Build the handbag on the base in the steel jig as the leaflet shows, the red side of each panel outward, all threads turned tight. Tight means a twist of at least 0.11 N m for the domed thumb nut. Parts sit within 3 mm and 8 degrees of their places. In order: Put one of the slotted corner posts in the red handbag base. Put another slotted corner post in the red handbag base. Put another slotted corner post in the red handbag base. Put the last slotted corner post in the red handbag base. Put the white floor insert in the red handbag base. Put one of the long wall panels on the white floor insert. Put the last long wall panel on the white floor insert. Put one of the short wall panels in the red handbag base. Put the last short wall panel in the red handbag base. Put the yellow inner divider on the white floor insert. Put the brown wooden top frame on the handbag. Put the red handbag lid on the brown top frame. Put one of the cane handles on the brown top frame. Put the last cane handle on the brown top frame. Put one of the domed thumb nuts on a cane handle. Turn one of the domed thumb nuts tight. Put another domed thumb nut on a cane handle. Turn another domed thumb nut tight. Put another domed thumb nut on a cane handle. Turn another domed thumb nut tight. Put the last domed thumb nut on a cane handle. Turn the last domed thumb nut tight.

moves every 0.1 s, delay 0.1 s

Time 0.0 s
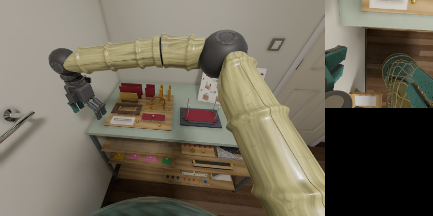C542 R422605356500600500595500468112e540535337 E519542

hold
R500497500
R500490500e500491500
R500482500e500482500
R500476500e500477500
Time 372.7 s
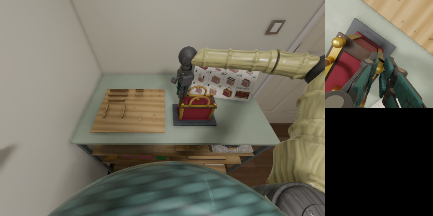C551 R530641390498600500477499597013e641571344 E490551

R499499499500525500505
R500500500500507500500
R500500500
hold
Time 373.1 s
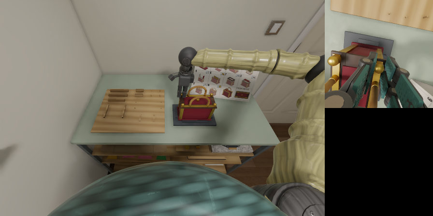C551 R530641390498600501510499600018e641570344 E490551

hold
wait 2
R498494500500501500500
R497489500500498500500
R498491500500480500500e498499501
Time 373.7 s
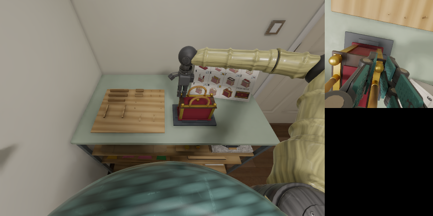C551 R530639390498600501510500600018e641569344 E490551

R499497500500460500500e500502500
R499500500500451500500
R499500500500450500500e501502500
R499500499501450500500
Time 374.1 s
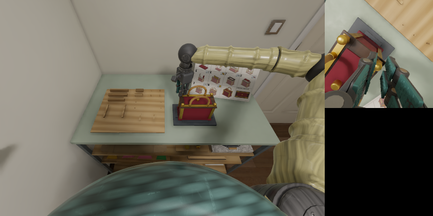C551 R529637390498600500452499588018e640569344 E490551

R500500499501449500500
R500499500500449500500e500501500
R499499500500449500500
R499500500501449500500e500501500
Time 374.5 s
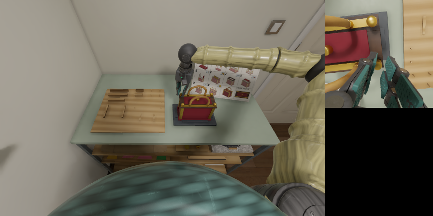C551 R529637390498600500404499529018e641569344 E490551

R499500500501450500500
R500500499500450500500e501504500
R500499499500450500500
R500500500501449500500
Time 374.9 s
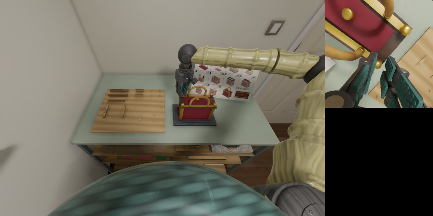C551 R529638390498600500411499454018e641571344 E490551

R499500500501449500500e500502500
R499499500500450500500
R500500500500450500500
R500500500501449500500e499500500
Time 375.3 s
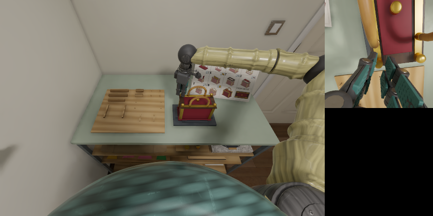C551 R529638390498600500469500405018e641571344 E490551

R500500499501449500500
R500499499500449500500e500502500
R499499500500450500500
R500503500500457500500
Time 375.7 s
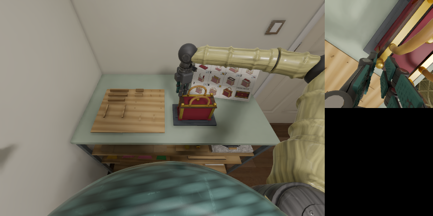C551 R529637390498600500545501411018e641570344 E490551

R501507500501475500500
R502508499501491500500
R501506499500500500500
R500502500500511500482e500504500
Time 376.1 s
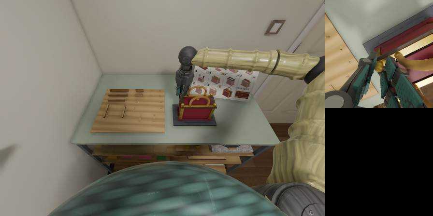C551 R530640390498600501571502429018e641571344 E490551

R499500500500530500500
R500499500499545500500
R499499500499550500500e499502501
R499499499500550500500
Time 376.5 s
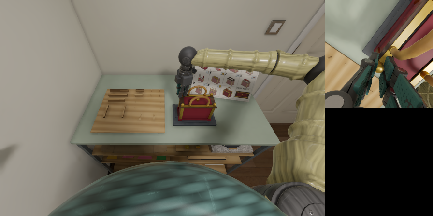C551 R530640390498600500528501404013e641571344 E490551

R499499499500550500500
R500499499500550500500e501500499
R500499500499550500500
R500499500499551500500
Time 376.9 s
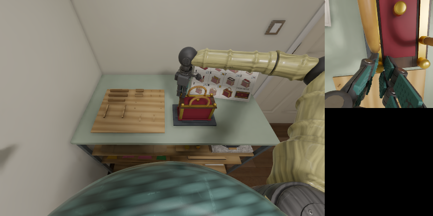C551 R530640390499600501454500411013e641571344 E490551

R499499499500551500500e498499501
R499499499500550499500
R499499500499550500500e499502501
R500499500499550500500
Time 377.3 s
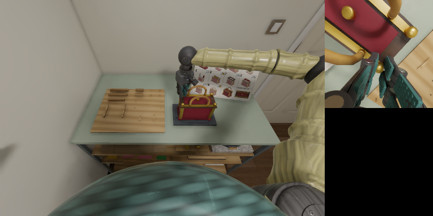C551 R530640390499600500405499469013e641571344 E490551

R500499499500550500500
R500499499500551500500e501501499
R499500499500551500500
R499500500499546500500
